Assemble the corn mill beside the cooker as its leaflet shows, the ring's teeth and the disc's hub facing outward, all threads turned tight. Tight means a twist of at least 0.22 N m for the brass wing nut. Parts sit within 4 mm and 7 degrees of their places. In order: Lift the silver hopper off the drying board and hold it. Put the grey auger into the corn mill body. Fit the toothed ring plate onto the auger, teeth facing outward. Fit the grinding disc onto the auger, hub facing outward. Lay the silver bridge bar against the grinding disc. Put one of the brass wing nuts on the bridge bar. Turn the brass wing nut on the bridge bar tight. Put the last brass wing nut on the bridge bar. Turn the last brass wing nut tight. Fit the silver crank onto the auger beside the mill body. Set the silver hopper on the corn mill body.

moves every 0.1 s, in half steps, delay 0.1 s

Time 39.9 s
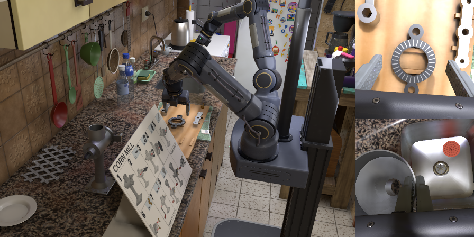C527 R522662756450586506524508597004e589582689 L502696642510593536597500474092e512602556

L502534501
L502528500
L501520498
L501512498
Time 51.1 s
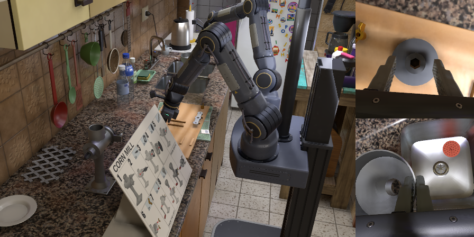C527 R522662756450586506524508597004e589582689 L482703612465593504511500599050e531587570

L502510500
L501504498
hold
hold
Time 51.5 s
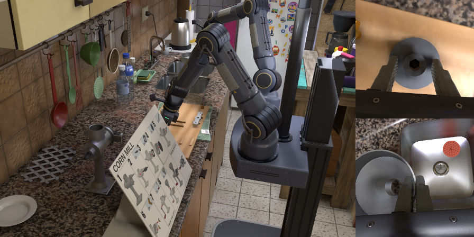C527 R522662756450586506524508597004e589582689 L482705612465593504511500599048e530588571

L501500498500500500468
hold
L501498498
hold
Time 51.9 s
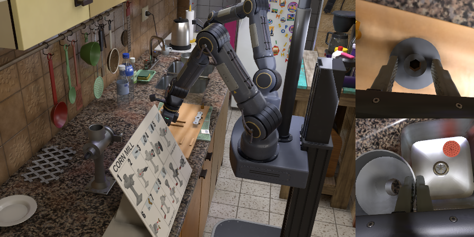C527 R522662756450586506524508597004e589582689 L482706612465593504511500599048e530588571

hold
hold
hold
hold
L501496498e496502493
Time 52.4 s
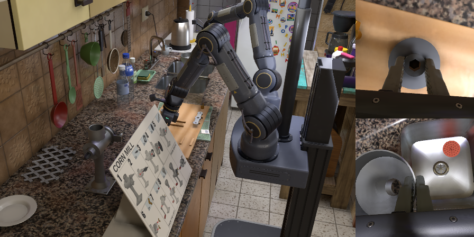C527 R522662756450586506524508597004e589582689 L482705612465593504511500599029e530588571

L501488498e497498486
L499470494497500503500
L493448489489502507500
L484430477474506512500
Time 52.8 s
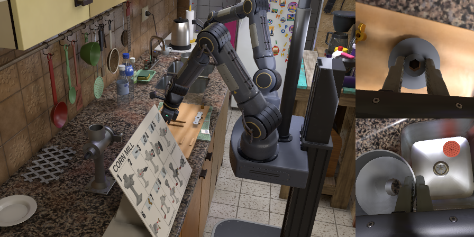C527 R522662756450586506524508597004e589582689 L481700611463593501512504599028e532586568

L470420460456508521500
L451420442439510527500
L437432426427512530500
L426444413420510527500
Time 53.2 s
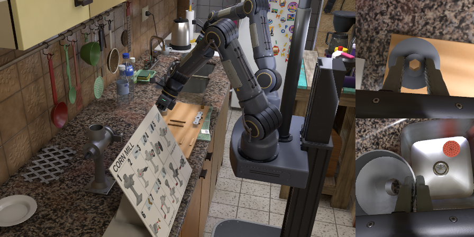C527 R522662756450586506524508597004e589582689 L472684600447578468515546587028e537584574

L423452407419506523500
L422456403416502518500
L422456405413498516500
L427458410419494513500
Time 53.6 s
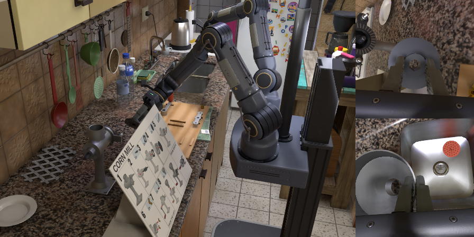C527 R522662756450586506524508597004e589582689 L455675581438539432507589545028e533593588

L434460411424490510500
L445466416440490506500
L459478421462494503500
L475488436482496502500
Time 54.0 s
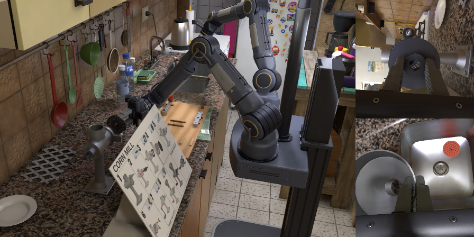C527 R522662756450586506524508597004e589582689 L443668563442504419502600504028e524605595

L486494450492498502500
L492498467
L498498482
L500498492
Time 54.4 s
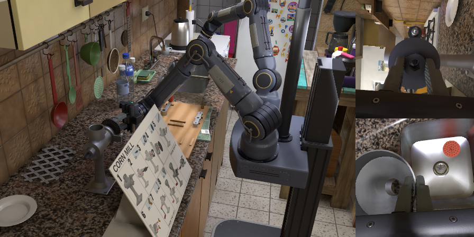C527 R522662756450586506524508597004e589582689 L441668556442501418501600500028e522606593

hold
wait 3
L503498495
L502498491
L501498487
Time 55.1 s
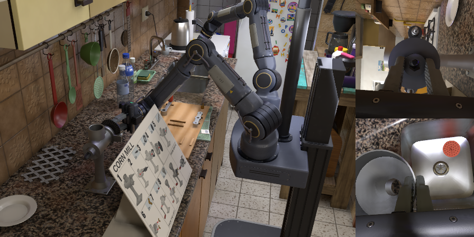C527 R522662756450586506524508597004e589582689 L441668555442501418501600500028e522605593

L499498488
L499498488
L499498486
L499498486
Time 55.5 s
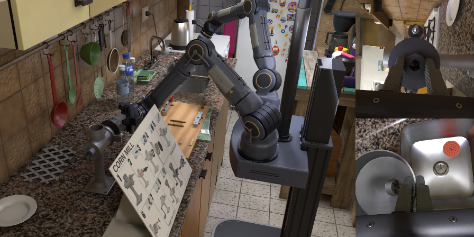C527 R522662756450586506524508597004e589582689 L440668553442501418501600500028e522605592

L499498486
L499498486
L499498486
L499498486
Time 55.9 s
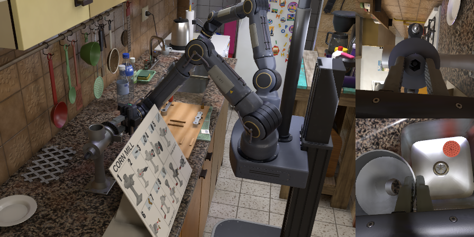C527 R522662756450586506524508597004e589582689 L440668551442501418501600500028e521605591

L499498486
L499498488
L499498488
L499498488
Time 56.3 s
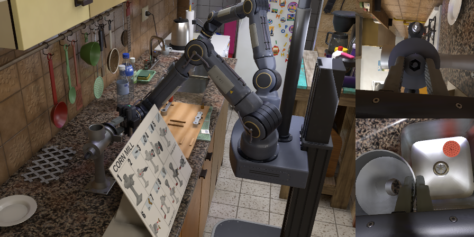C527 R522662756450586506524508597004e589582689 L439668549442501418501600500028e521605590

L499498486
L499498486
L499498486e493500489
L501498485
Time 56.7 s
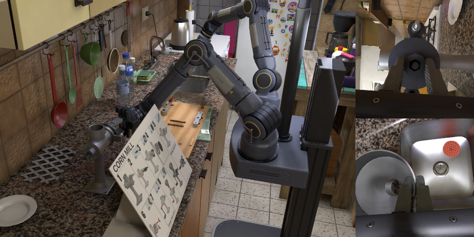C527 R522662756450586506524508597004e589582689 L438668546442501418501600500028e520605589

L501498487
L500498492
hold
hold
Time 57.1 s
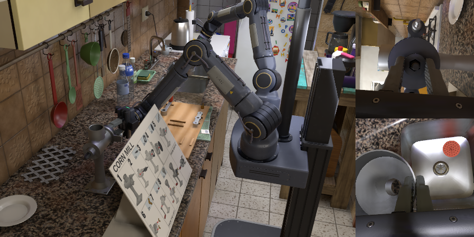C527 R522662756450586506524508597004e589582689 L438668545442501418501600500028e519605588

hold
L501498498
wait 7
L501498498500500500515
hold
hold
hold
hold
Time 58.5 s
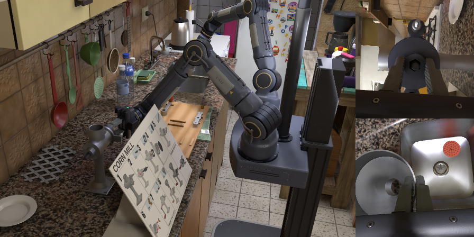C527 R522662756450586506524508597004e589582689 L438667545443501418501600500038e520605588

hold
L502500500
L503500505
L507500519500502500500
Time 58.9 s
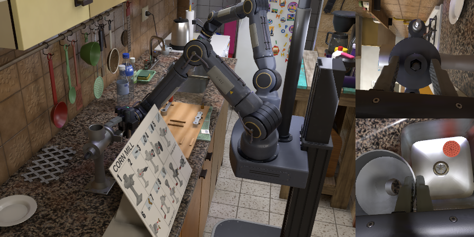C527 R522662756450586506524508597004e589582689 L438667546442501418501600500043e520605588

L514500540502502500500
L521502561503502495500
L530504581508506484500
L542508591516512472500
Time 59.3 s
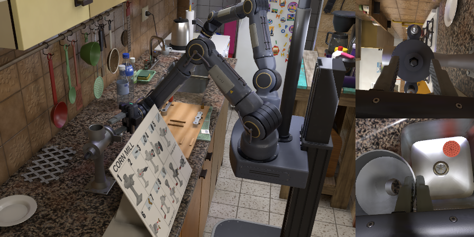C527 R522662756450586506524508597004e589582689 L443668562440510421510599505043e524603592

L559514591521518460500
L575518591526522453500
L586522595529528450500
L592522593529530450500
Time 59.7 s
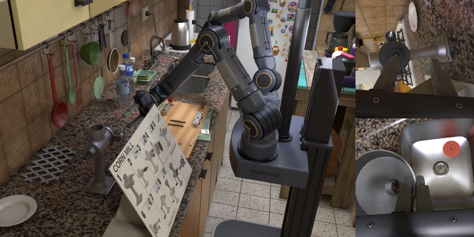C527 R522662756450586506524508597004e589582689 L457672580436541435540590517043e535589585

L593522591528530452500
L596520594530532452500
L596520594530534454500
L596518594530536454500
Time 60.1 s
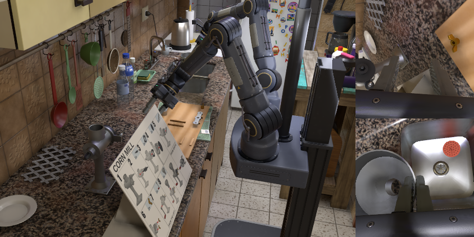C527 R522662756450586506524508597004e589582689 L477677600443573462572566519043e542581573

L598518594531536456500
L601516597531536456500
L601516595531536458500
L598514594533538459500
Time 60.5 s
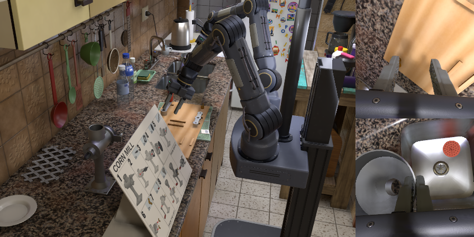C527 R522662756450586506524508597004e589582689 L499680621464593493593537507043e542580566

L600516593535538459500
L600518591535538459500
L593528587534536463500
L577536574531532468500
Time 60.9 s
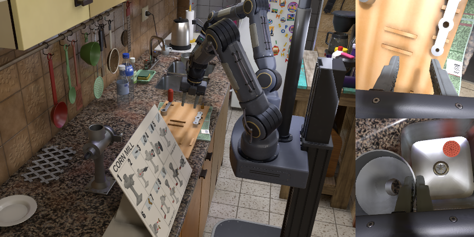C527 R522662756450586506524508597004e589582689 L519685641494597523598510486043e534584564

L555534551525524476500
L531524528517514484500
L515512511
hold
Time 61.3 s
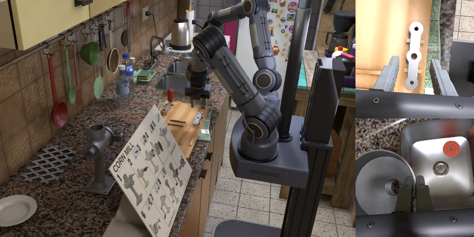C527 R522662756450586506524508597004e589582689 L527690649509593535597500474043e526589565

hold
hold
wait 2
L502506500
L500514500
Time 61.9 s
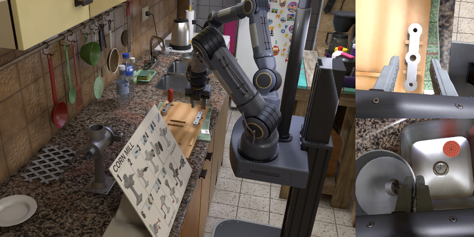C527 R522662756450586506524508597004e589582689 L528691650510593535597500474043e526590566

L500526502
L501534504
L501540504
L500540502
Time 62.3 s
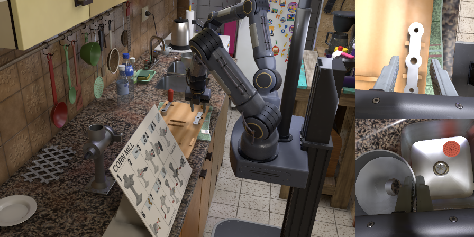C527 R522662756450586506524508597004e589582689 L527699651510593535597500474043e523593570

L502534500
L504528499
L502518500
L501512498
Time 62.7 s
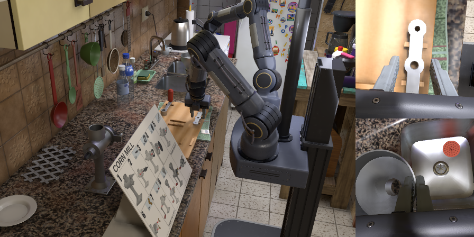C527 R522662756450586506524508597004e589582689 L527704651510593535597500474043e522595574

hold
L501500498
hold
hold
L501498498500500500472
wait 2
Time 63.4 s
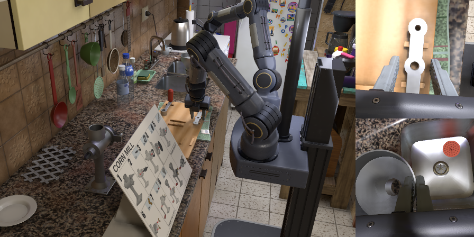C527 R522662756450586506524508597004e589582689 L527705651510593535597500474043e522596574

hold
hold
hold
L501498498
L501490498
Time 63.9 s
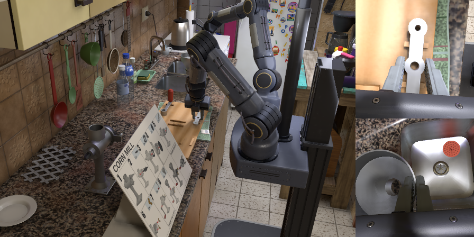C527 R522662756450586506524508597004e589582689 L527705651510593535597500474028e522596574

L501478496500500502500
L494458491497496505500
L486438483490490511500
L465426467480480519500e559450482
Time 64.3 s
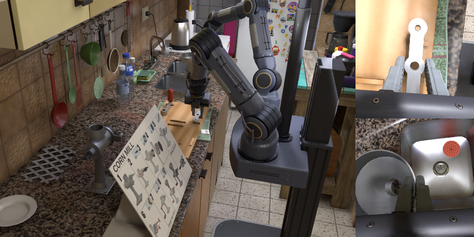C527 R522662756450586506524508597004e589582689 L526697649505595532597503478028e527590571

L444424447472470529500e571450487
L422438424468462536500
L408458409465460541500
L398474401465458543500
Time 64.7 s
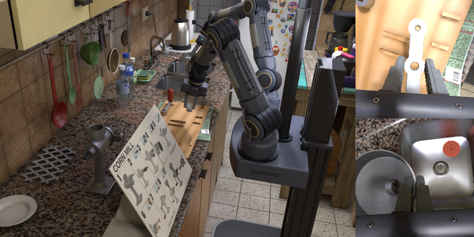C527 R522661756450586506524508597004e589582689 L511684635476597507597524500028e541581569

L393478396465458545500
L395478393465460545500
L397478393466460547500
L399476396466460549500
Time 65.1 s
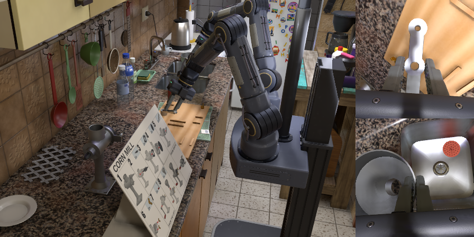C527 R522662756450586506524508597004e589582689 L488680613449582473581556517028e545581576

L399474394467462551500
L401474396469464551500
L403474395469464552500
L406472397469468552500
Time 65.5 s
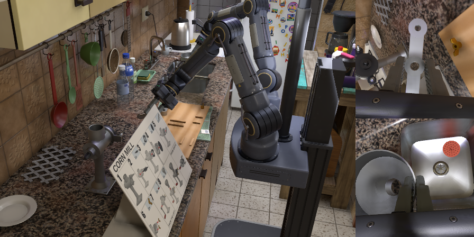C527 R522662756450586506524508597004e589582689 L467675591437551441550585519028e542587589

L404470397470470554500
L408472398470472554500
L417474400471478550500
L438480412480486536500
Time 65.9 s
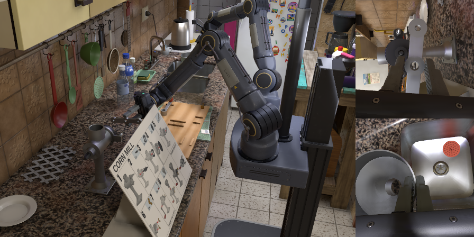C527 R522662756450586506524508597004e589582689 L447669571439511421511599505028e532603601

L457488422487492524500
L473494437493496512500
L487498454
L495498472
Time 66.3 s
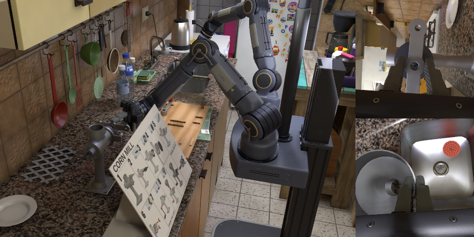C527 R522662756450586506524508597004e589582689 L441667557442500419500600499028e526608600

L499500486
hold
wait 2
L501498496
hold
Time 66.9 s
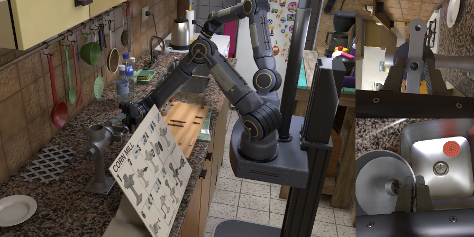C527 R522662756450586506524508597004e589582689 L440667556442500419501600499028e525608599

L501498494502500501500
L500500490
L499500488
L499498488
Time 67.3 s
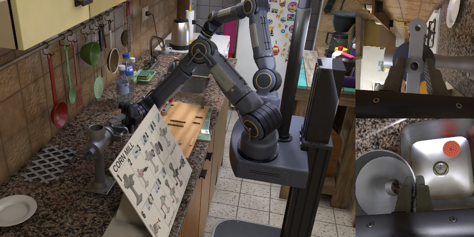C527 R522662756450586506524508597004e589582689 L440667554442500419500600500028e525608599

L499498488
L499498486
L499498488
L499498488
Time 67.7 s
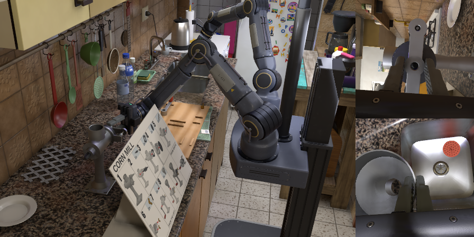C527 R522662756450586506524508597004e589582689 L439667552442500419500600500028e524607598

L499498488
L499498486
L499498486
L499498486
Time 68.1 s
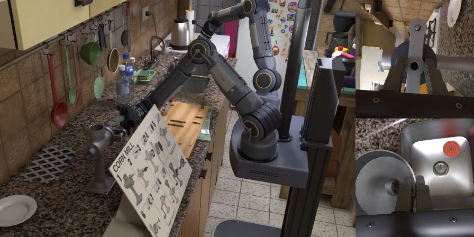C527 R522662756450586506524508597004e589582689 L439667550442501419500600501028e524607597

L499498486
L499498486
L499498488
L500498492
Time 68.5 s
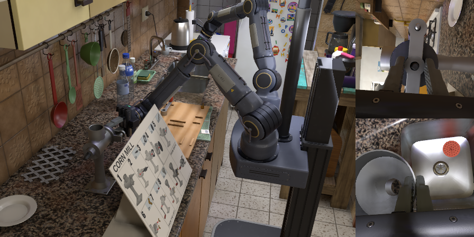C527 R522662756450586506524508597004e589582689 L438667549442500419500600500028e523607597

hold
hold
L501498498
hold
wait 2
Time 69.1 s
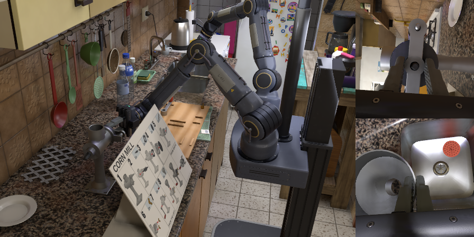C527 R522662756450586506524508597004e589582689 L438667549442500419500600500028e523607597

hold
hold
hold
hold
L501498498500500500520
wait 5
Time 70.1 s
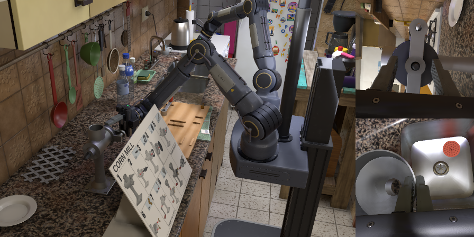C527 R522662756450586506524508597004e589582689 L438667549442500419500600500048e523607597

L502500500
L505500505
L508500517
L514500542504500499500
L522502567510500498500
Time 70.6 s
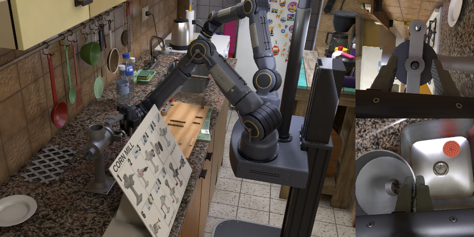C527 R522662756450586506524508597004e589582689 L439668552442501419500600501048e525607598

L537504588519500493500
L552508599528502489500
L567512599532502488500
L577516599536500487500
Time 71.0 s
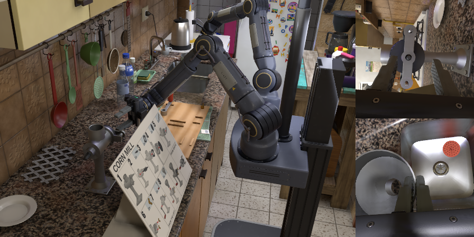C527 R522662756450586506524508597004e589582689 L448669572441517421506598517048e534600599

L578516597536500487500
L579516598536500485500
L582516602538498485500
L584514601538496485500
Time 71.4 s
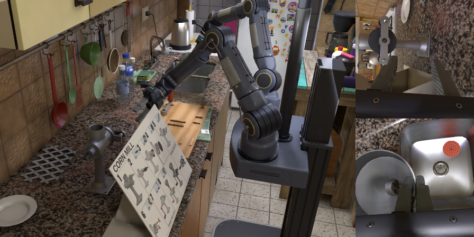C527 R522662756450586506524508597004e589582689 L465673594444543429516590542048e542593598

L581514600535496483500
L582514602535496483500
L584514601535494483500
L584514601535494483500
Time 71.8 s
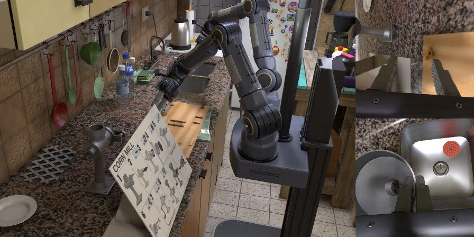C527 R522662756450586506524508597004e589582689 L482676616452566442524573564048e546591598

L581514600535492482500
L582512602535492482500
L582512604532492480500
L585512605532492480500
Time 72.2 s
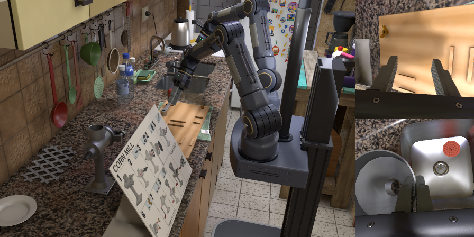C527 R522662756450586506524508597004e589582689 L500679639465584459528552581048e548592601

L584512603532490480500
L587512605534490478500
L582512602532490478500
L581516600529490477500
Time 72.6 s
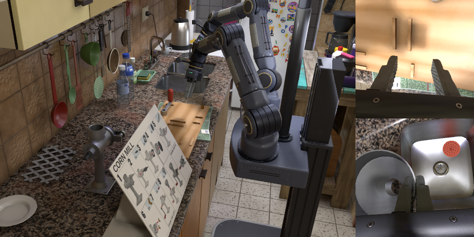C527 R522662756450586506524508597004e589582689 L518681662481596478529527592048e549596606

L575528591527490477500
L564538581526490479500
L544534555519494485500e486528518
L526526531514496490500
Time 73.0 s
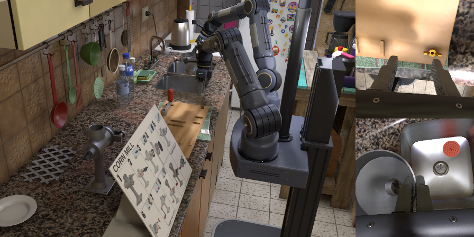C527 R522662756450586506524508597004e589582689 L534688682498600497524504597048e548602612

L509514512
hold
L501498498
hold
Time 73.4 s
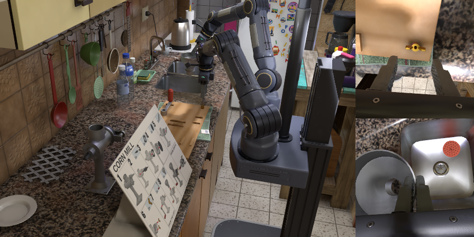C527 R522662756450586506524508597004e589582689 L536690684500600500523500597048e547603612

L501500498
L500506498
L500514498500502500500
L500526498500504500500
L502538500
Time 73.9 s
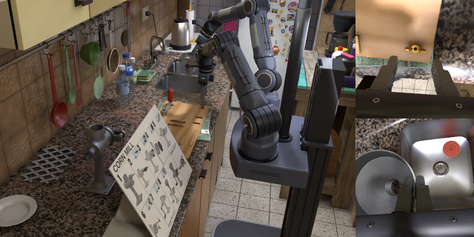C527 R522662756450586506524508597004e589582689 L535694684500600500525500597048e547604613

L502542500500502500500
L500538498500502500500
L499534496
L501528498
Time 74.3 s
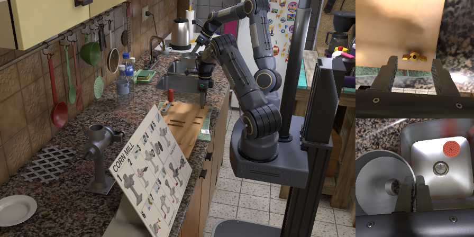C527 R522662756450586506524508597004e589582689 L535702685500600500526500597048e546608615

L501520498
L501510498
L500502498
hold
